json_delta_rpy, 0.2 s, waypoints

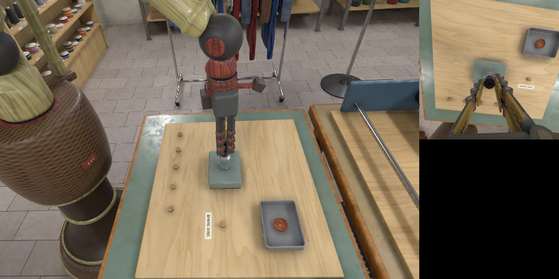R 667 99 135, 0 0 -100, 57 -82 0, 28. Camera 864 -331 623, -34 62 -71, 90 43 -6

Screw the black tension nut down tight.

{"arm": {"position": {"x": -0.1, "y": -0.7, "z": 0.1}, "rotation": {"roll": 0.0, "pitch": 0.1, "yaw": 28.3}, "grip": 0.28}}
